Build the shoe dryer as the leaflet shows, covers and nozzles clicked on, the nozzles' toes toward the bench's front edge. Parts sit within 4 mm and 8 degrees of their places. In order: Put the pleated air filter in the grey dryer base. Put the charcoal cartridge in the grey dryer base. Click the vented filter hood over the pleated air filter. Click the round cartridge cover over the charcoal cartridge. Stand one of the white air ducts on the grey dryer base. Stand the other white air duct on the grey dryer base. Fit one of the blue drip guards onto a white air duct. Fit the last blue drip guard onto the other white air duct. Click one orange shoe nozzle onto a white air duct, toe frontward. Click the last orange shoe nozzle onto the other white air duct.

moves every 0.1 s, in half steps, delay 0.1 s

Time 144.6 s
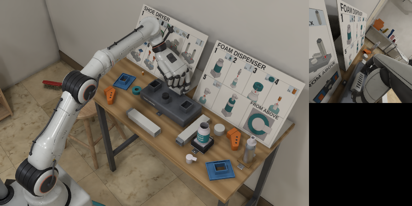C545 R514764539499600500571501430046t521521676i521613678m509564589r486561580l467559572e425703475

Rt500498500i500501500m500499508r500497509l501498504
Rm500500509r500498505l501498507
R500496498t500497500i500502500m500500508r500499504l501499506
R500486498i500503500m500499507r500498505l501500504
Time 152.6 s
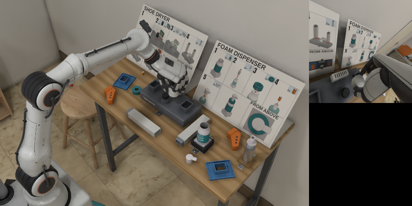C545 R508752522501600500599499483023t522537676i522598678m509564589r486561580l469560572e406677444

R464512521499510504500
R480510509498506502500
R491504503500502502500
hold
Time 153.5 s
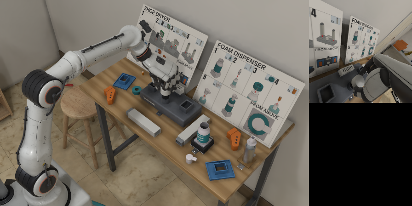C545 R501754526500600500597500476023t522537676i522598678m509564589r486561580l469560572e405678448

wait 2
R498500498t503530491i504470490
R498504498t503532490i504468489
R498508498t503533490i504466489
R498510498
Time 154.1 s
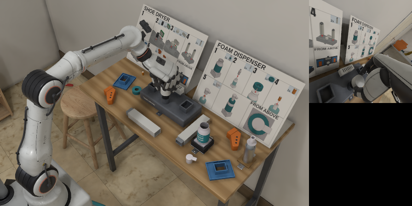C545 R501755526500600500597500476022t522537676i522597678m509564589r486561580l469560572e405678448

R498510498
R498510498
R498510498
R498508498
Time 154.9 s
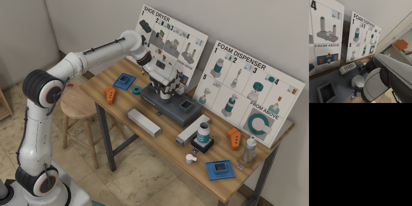C545 R501760526500600500597500476022t522536676i521597678m509564589r486561580l469560572e405678448

R499510496
R499508496
R498508498
R500508498
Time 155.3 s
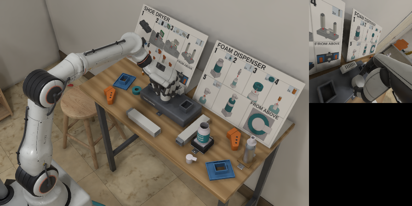C545 R501762526500600500597500476022t522537676i521597678m509564589r486561580l469560572e405678448

R500510498
R498510498
R498512498
R499516496
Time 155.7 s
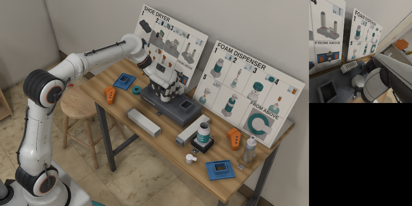C545 R501764526500600500597500476022t522537676i521597678m509564589r486561580l469560572e405679449

R499520496
R498524498
R498530498
R499534496
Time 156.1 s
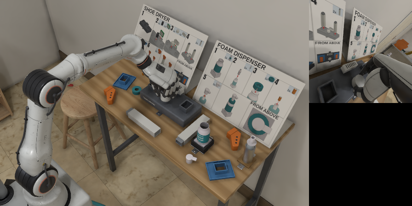C545 R501764526501600501597500476022t522537676i521597678m509564589r486561580l469560572e405679449

R500498498
R500496498
R500500498500500500500
hold
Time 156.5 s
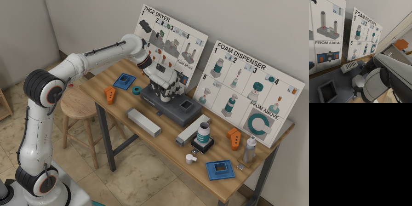C545 R501764526500600500597500475022t522537676i521596677m509564589r486561580l469560572e406679449

hold
hold
R499494496500500502500
R499490496
hold
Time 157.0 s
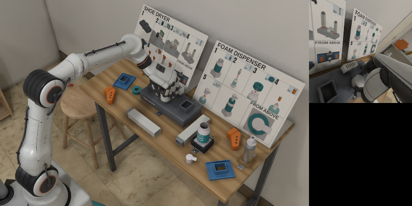C545 R501764526500600500597500476022t522537676i521597678m509564589r486561580l469560572e405679449

hold
R498498498
hold
hold
hold
R500498498500500500500
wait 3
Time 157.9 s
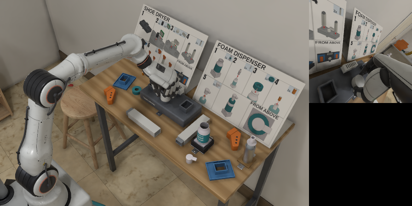C545 R501764526500600500597500476023t522536676i521597678m509564589r486561580l469560572e405679449

Rt501524494i504476494
R498498498t500507499i501493499
Rt500499500i500501500
Rt500499500i500501500
Rt500499500i500502500r501500500l499500500
Rt500498500i500502500
Rt500497500i500503500
Rr499500500l501500500
Rt499497500i500501500m500499505r499499502l501500502
Rt499499500m500499508r500495505l502496505
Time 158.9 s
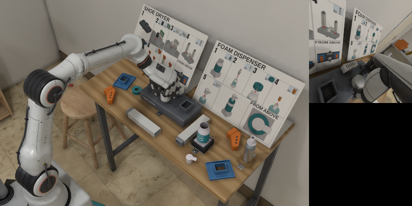C545 R501764526500600500597500476030t523532677i521602678m509564589r486561580l468560572e406679449

R500496498t499497500i501503500m500499508r500497509l502497509
R500484498t499496500i500504500m500500509r500499505l501498505
R499472494i500504500m500499507r500500503l500500502
R500456488500504500500i500502500m499499506r500500503l500500502
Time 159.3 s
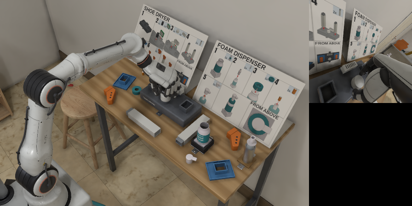C545 R501762526500600500597500476034t522528677i521605678m509562600r486558587l469557579e405679449

R505450479502506500500m499500503
R513452455504512499500m500500502r500500503
R519462432505518497500t500503500i500497500r500500504l501499504
R524480413507524497500t500505500i500496500r500500503l501499503
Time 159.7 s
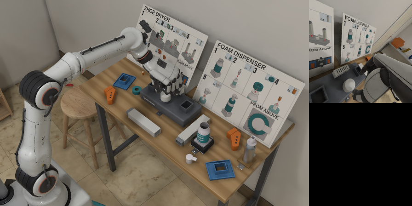C545 R503752519501600502595500469036t521527677i521607678m509562605r486557591l469556581e404677445

R527498401507526495500t501512498i501489498m500500497r499500499l501500500
R528514397507528495500t500503500i500497500m499500500r500500501l500500501
R527526401507528495500t500498500i500501500m500500501r500500501
R527542407507528495500
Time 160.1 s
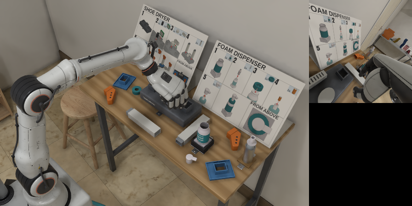C545 R510753498505600508587500450025t522535676i522600677m509561604r486557593l470556584e400674437

R521554416507526495500
R517562432505526497500
R512562447503522496500
R509550467503516496500
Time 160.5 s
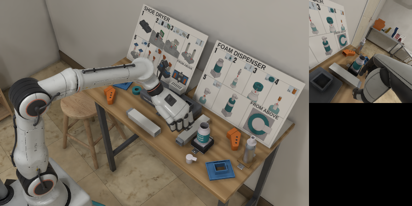C545 R515765482509599512576501434031t521530676i522603678m509562605r486557594l469555585e400674433

R503528482501510496500
R499512492
R498504498500502500500
hold
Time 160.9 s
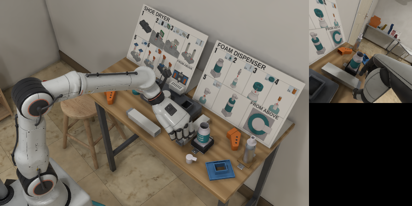C545 R516771478512598513571500430031t521530676i522603678m509562605r486557594l469555585e401674433

hold
R502506498
R505516497498498500500
R505526493
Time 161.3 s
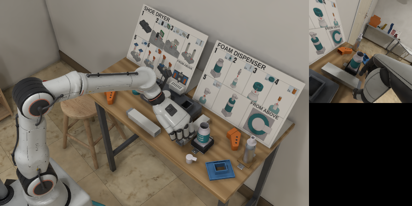C545 R517772478512598513571501430031t521530676i522603678m509562605r486557594l469555585e402674434

R505532493
R503534496
R498530498
R498522498
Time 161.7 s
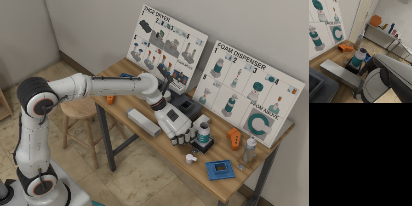C545 R518779477512599512572500430031t521530676i522603678m509562605r486557594l469555585e404675435

R500510500
R498504500
hold
hold
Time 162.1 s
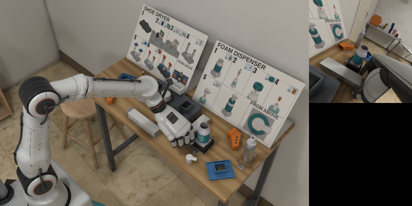C545 R517782477512599512572500430031t521530676i522603678m509562605r486557594l469555585e405675436

R500498498t500502500i500498500
Rt500508500i500493500
Rt500511500i500489500
Rt500510500i500489500
Rt500501500i500498500
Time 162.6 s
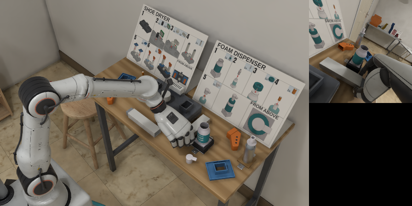C545 R518782477512599512572500430021t522537676i522597678m509562605r486557594l469555585e405675436

Rt501511497i502488497m500500497r500500497l501500497
Rt502523493i503477492m500499495r500500496l501501496
Rt503530490i504471490r500500496
Rm500500495r500500496l501501496
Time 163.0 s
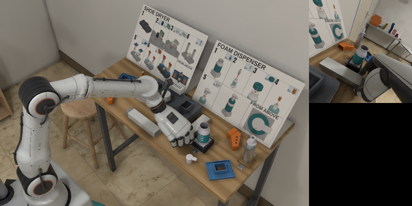C545 R518782477512599512572500430017t522539676i522594677m509561601r486557590l470556581e405675436

Rt503531490i505470490m500500495r500500496
Rr500500496l501501497
Rm500500496r500501496l500501497
Rm500500496r500501496l500501497
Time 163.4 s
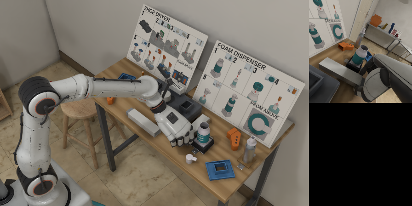C545 R518782477512599512572500430017t522539676i523594678m509561596r486557586l470557578e405675436

hold
R498490500m500501496r499501496l500501497
R498482500
R498464502
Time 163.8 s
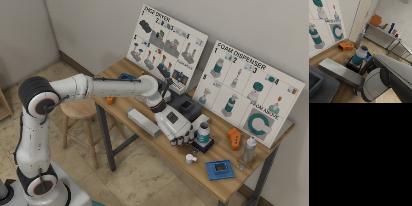C545 R517781477512599512572500430017t522539676i523594678m509562591r486558582l470558574e405675436

R497446506498498500500m500502498r500502498l500501498
R496426512494496499500
R493418517490494500500
R490418525486490500500
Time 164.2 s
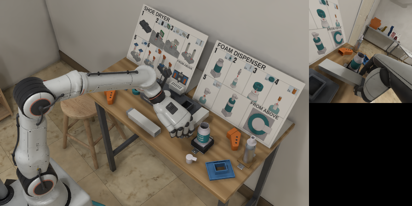C545 R517768479512599509573497432018t521539676i523594678m509564589r486560579l469560572e402674434

R489426529482486501500
R489432531476482500500
R489440533472480500500
R489446535470480499500
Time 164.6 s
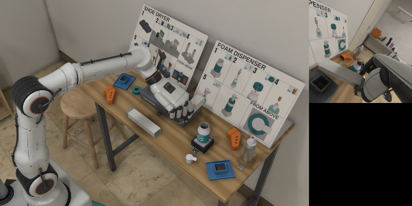C545 R514752485512599495580487442018t521539676i523594678m509564589r486560579l469560572e401674435

R487448534471480502500
R486448538471478502500
R486450540470478499500
R483452542470480499500
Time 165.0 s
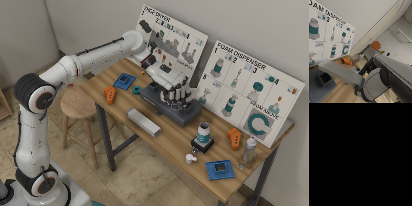C545 R512740492514596475588476459018t521539676i523594678m509564589r486560579l469560572e402675440

R483454542472480500500
R483458542471478502500
R481458544471478502500t504531490i503470490r499501500
R479460545472480500500
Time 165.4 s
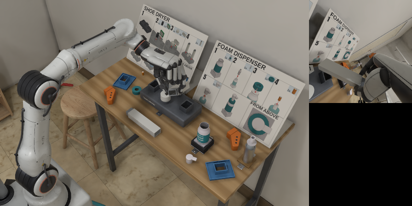C545 R508730500520588457593469480018t521539676i523594678m509564589r486560579l469560572e402677446

R479460547472480500500
R479464547472480500500
R479466547470478499500
R478468549470478499500
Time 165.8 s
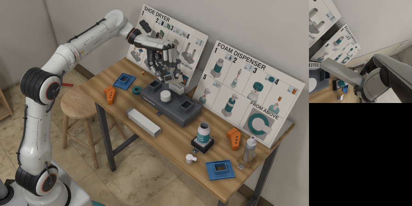C545 R503720512530574440594467506018t522539676i521594678m509564589r485561579l469560572e402680454

R478470549472480500500
R476474551474480500500
R476476553472480500500
R476480553472480500500
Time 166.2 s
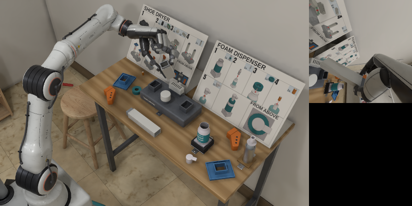C545 R499714522539562431592470525018t522539676i521594678m509564589r485561579l469560572e401682459

R476486553472478500500
R474490553472478500500
R473498555472480500500
R475506555472480500500
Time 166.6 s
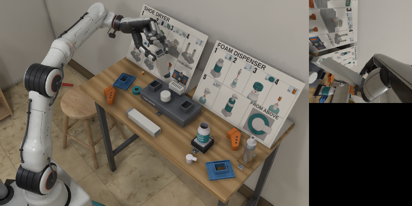C545 R494711534550546426587477545018t522539676i521594678m509564589r485561579l469560572e400685465

R476516551471478502500
R479526543472478500500
R480538537474480500500
R484542528476482500500
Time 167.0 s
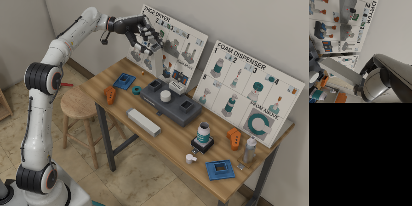C545 R490715545562529427578489562018t522539676i521594678m509564589r485561579l469560572e398687470

R487538520480484501500
R492528511486488502500
R495516505492492501500
R498506500
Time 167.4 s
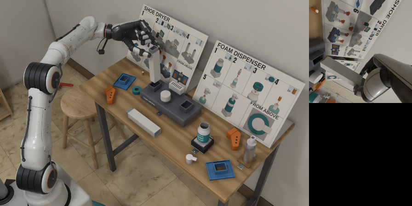C545 R488722550570518430571500571018t522539676i521594678m509564589r485561579l469560572e396688471

hold
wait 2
R500498498
hold
R500500498
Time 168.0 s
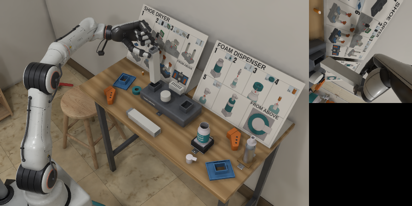C545 R488723550570518431570500571018t522539676i521594678m509564589r485561579l469560572e396688471

R499504496498500502500
R499508496
R498510498
R498510498498500502500t502531490
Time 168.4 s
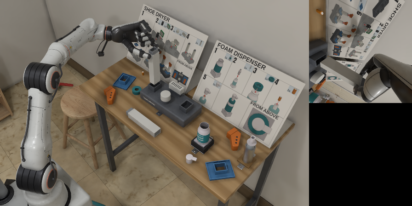C545 R487724550570518430570501571018t522539676i521594678m509564589r485561579l469560572e396688471

R499510496
R501510496
R500508498
R500508498
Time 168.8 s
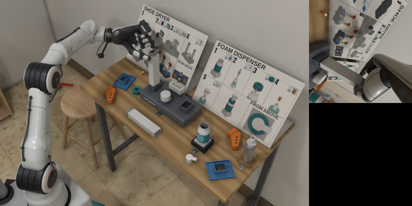C545 R487727550570517430570502571018t522539676i521594678m509564589r485561579l469560572e396689472

R501510496
R501510496
R501510496
R498508498
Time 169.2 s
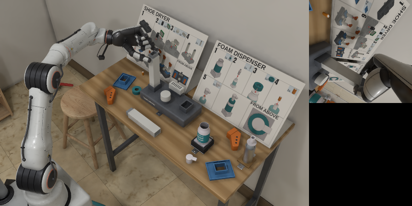C545 R487729550570517430570502571018t522540676i521594678m509564589r485561579l469560572e396689472

R498508498
R501508496
R501508496
R501510496
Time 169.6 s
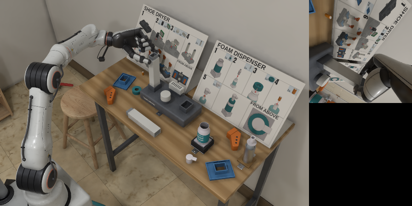C545 R487732550570517430570502571018t522540676i521594678m509564589r485561579l469560572e396689473

R500510498
R500510498
R499508496
R499508496
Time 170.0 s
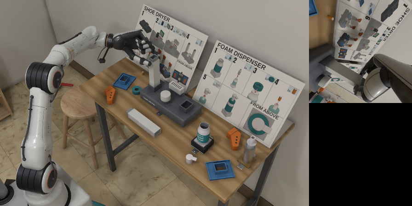C545 R487734550570517430570502571018t522540676i521594678m509564589r485561579l469560572e397690473

hold
R500498498
hold
hold
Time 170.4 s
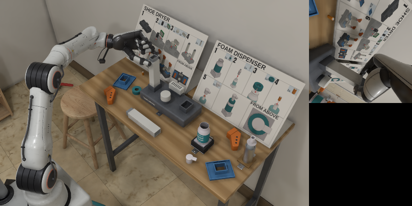C545 R487734550570517430570502571018t521540676i521594678m509564589r485561579l469560572e397690474

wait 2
Rt502530491
Rt501527492i505472491
Rt500513497i502487497
Rt500499500i500501500
hold
Rt500499500i500502500
Rt500498500i500501500
Ri500502500
Rt500498500
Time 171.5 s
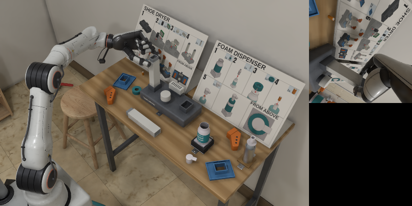C545 R487735550570517430570502571023t521536676i521597678m509564589r485561579l469560572e397690474

Rt501500500i501500500
R496496499t500495500i500504500m500498506r501498505l500498505
R491496505t500495500i500504500m500499508
R481494515t500495500i500504500m500499508r501497510l500497508
R474490526m499500509l500499505
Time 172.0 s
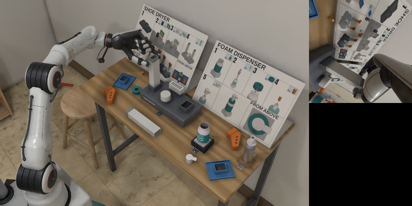C545 R486734551570517430570502571029t521532676i521602678m509562595r486559584l469558576e396690474

R470476526m499500508r499500505l500501504
R469460515502500500500m500498505r499500503l501500502
R477444494506500503500m500500503r499500503l501500502
R485432469509500507500m500500502
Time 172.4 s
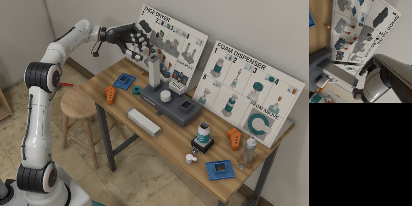C545 R479728556570518431570502571030t521530676i521603678m509561604r486558591l469557582e394692477

R489438442516500515500r500500502l501500502
R492458422521500519500
R494490410523500522500l501499501
R492520408525502524500l500499501
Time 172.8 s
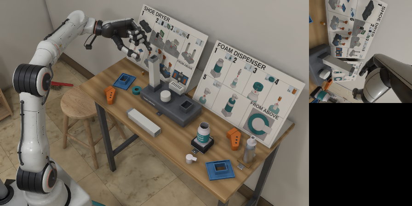C545 R477719543567534434570501572031t521530676i521603678m509562605r486558594l470557584e392682462

R491542412525502524500
R492556418525502524500
R493566426524502526500
R494574432526502526500
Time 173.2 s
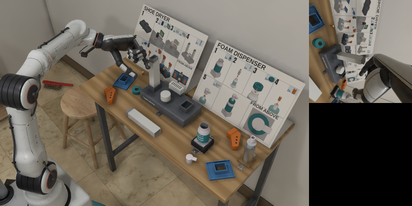C545 R475730525559557442570501572031t521530676i521603678m509562605r486557594l469556584e389674440

R497578439527502524500
R497582443525502524500
R497584451525500524500
R499588457527500524500
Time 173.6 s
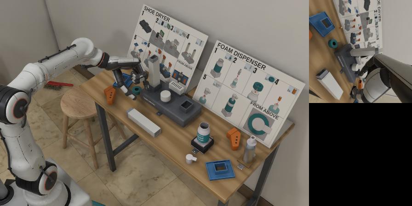C545 R474750513546576454570501571031t521530676i521603678m509562605r486557594l469556584e385671425

R500584464525502522500
R500576472521502519500
R501556480516500515500
R500536488511500510500
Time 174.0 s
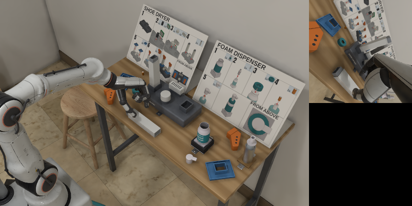C545 R473768507532589467571500571031t521530676i521603678m509562605r486557594l469556584e382671419

R499518494505500505500
hold
hold
hold
hold
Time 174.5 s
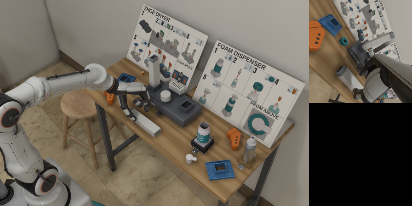C545 R473772506530591470571500571031t521530676i521603678m509562605r486557594l469556584e382671419

hold
R502500498
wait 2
R500506500
R502514500
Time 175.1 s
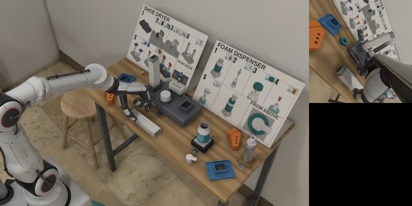C545 R473772506530591470571500571031t521530676i521603678m509562605r486557594l469556584e382671419

R502524500
R500530500
R500530500
R500528498
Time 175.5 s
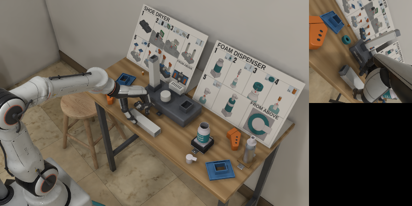C545 R473778506530591470571500571031t521530676i521603678m509562605r486557594l469556584e383671421

R500520498
R500510498
R500504500
hold
